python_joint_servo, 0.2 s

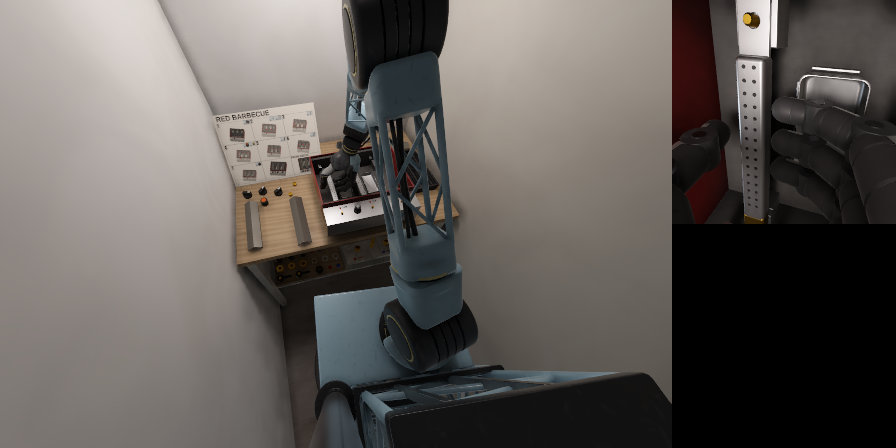R joints -16 35 -16 110 37 43 57, 669 105 66, -4 26 -97, 11 -96 -26, 38, tips 0 -62 176, 30 -1 168, 0 -1 168, -30 -1 168. Torso joints 497. Base. Camera 9 195 795, 53 -7 -84, -13 -99 0
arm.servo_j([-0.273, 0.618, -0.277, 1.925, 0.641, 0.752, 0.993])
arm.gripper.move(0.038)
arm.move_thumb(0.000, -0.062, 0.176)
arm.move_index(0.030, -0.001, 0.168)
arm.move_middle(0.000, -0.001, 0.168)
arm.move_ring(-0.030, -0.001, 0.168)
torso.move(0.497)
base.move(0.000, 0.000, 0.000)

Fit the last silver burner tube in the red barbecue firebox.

arm.gripper.move(0.025)
arm.move_thumb(0.000, -0.053, 0.176)
arm.move_index(0.030, -0.004, 0.167)
arm.move_middle(0.000, -0.003, 0.168)
arm.move_ring(-0.030, -0.004, 0.167)
